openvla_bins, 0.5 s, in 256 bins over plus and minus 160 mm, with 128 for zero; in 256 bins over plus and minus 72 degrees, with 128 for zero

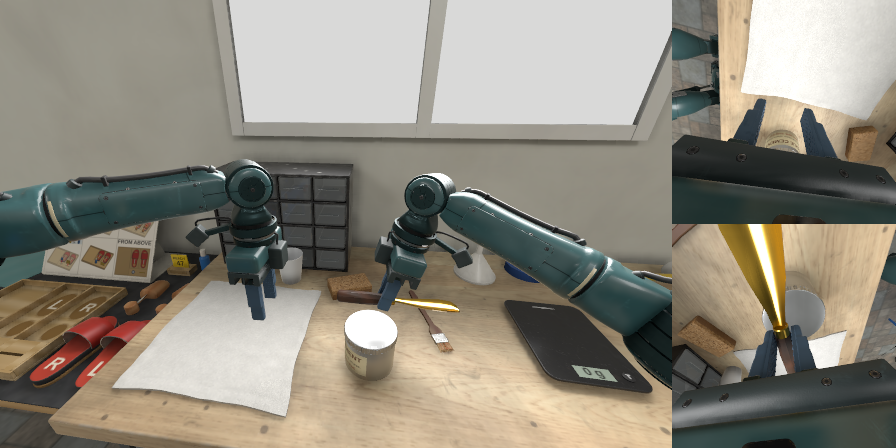R 89 137 490, -25 87 43, -12 41 -91, 19. L -124 134 462, 1 92 40, 12 -39 91, 45. Base. Camera 466, 0 -91 -40

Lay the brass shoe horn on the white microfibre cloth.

128 128 128 128 128 128 1 128 128 128 128 128 128 104 118 181 128
